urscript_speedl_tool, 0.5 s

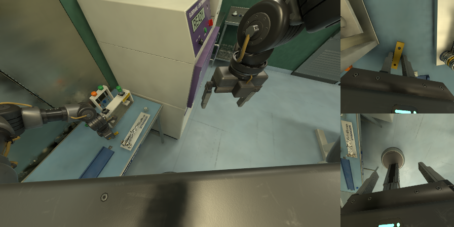R 168 287 229, 0 100 0, 100 0 6, 110. L -397 729 304, -4 100 5, 64 7 -76, 25. Camera 1624, 0 83 55, 100 0 0

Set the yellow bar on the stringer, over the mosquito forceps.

speedl(in_tool([0.000, 0.000, 0.000, 0.00, 0.00, 0.00]), a=5) # right
rq_move(0) # right
speedl(in_tool([-0.001, 0.000, -0.022, 0.00, 0.00, 0.00]), a=5) # left
rq_move(255) # left
